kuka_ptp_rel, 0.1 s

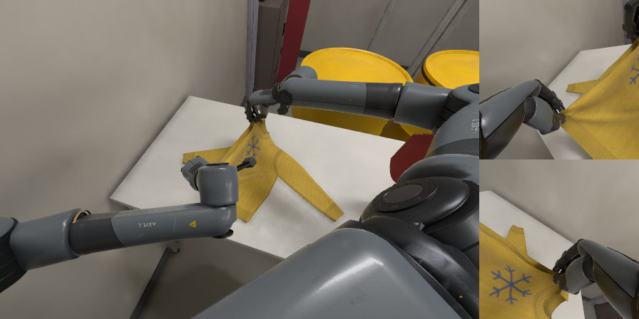R joints 28 83 -45 104 85 -31 -6, 594 -359 144, 9 5 -99, 86 49 11, 0, tips 17 43 121, 25 58 125, 6 58 125, -13 52 121. L joints 64 21 -90 114 22 -101 125, 442 -105 141, 12 -9 -99, -96 -27 -9, 0, tips 19 -44 121, 25 -60 125, 6 -59 124, -13 -54 121. Torso joints 713. Base. Head -29 53. Camera 116 -36 660, 53 -29 -80, -48 -88 0

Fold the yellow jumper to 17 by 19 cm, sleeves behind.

R: PTP_REL {A1 -0.48, A2 2.56, A3 -0.39, A4 1.97, A5 -0.77, A6 2.11, A7 2.76}
L: PTP_REL {A1 0.49, A2 0.96, A3 0.11, A4 1.24, A5 -0.82, A6 0.63, A7 -0.60}
